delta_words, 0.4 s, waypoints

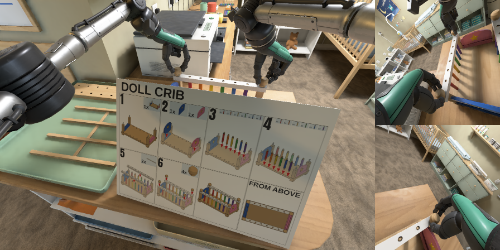R 229 295 485, 0 100 -1, 94 1 33, 21, tips 15 28 124, 24 65 125, 6 64 125, -10 43 56, -22 41 51. L -48 293 571, 1 100 2, -93 2 -37, 20, tips 15 -30 124, 23 -65 125, 6 -66 125, -10 -43 56, -22 -42 50. Base. Head 11 34. Camera 455, -3 71 70, 100 4 0

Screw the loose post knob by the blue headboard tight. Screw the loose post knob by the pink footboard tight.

R away 1 ccw 4 open 1t499499500i500501500m500501500r500500500l500500500 L down 2 away 1 ccw 4 open 1t500501500i500499500m500499500r500500500l500500500 B500500500
